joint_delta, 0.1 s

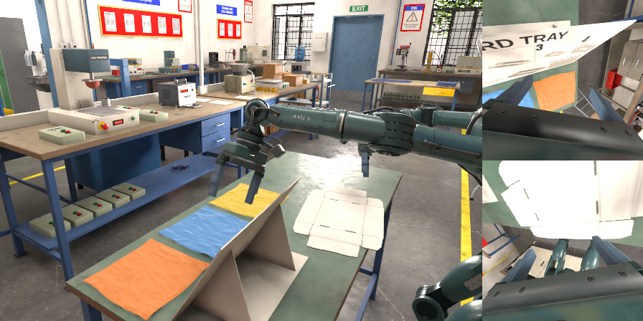R joints 81 43 -84 95 -69 78 -140, 443 -112 160, -23 45 -87, 10 -87 -48, 110. L joints 106 34 -120 28 89 -84 153, 619 541 275, 8 44 -90, 30 85 44, 110. Torso joints 401. Base. Camera 214 1141 621, 50 -80 -33, -84 -54 1

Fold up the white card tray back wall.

R543429432471432497547500 L506498470504526508502500 T502 B500500500
